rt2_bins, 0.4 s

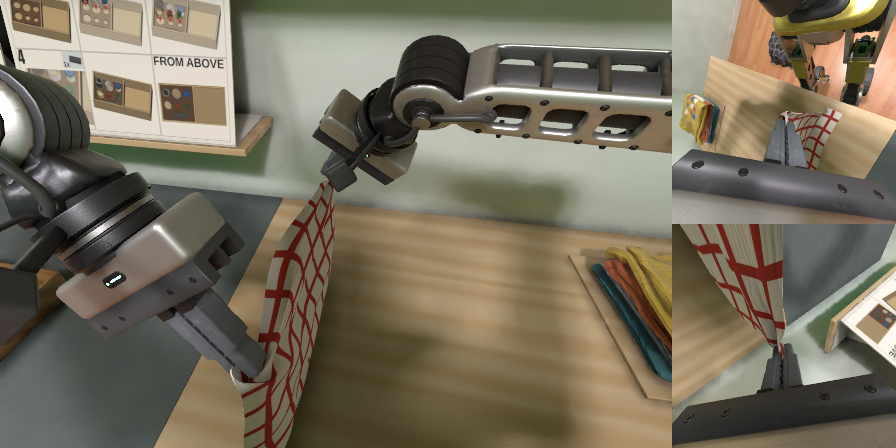R 540 6 1037, 54 43 -72, 10 82 56, 2. L 253 72 1037, -24 -55 -80, 2 82 -57, 2. Base. Head 0 40. Camera 125 0 1280, 77 0 -64, 0 -100 0

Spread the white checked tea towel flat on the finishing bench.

0 124 102 105 126 136 133 255 123 103 104 127 125 129 255 128 128 128 128 128
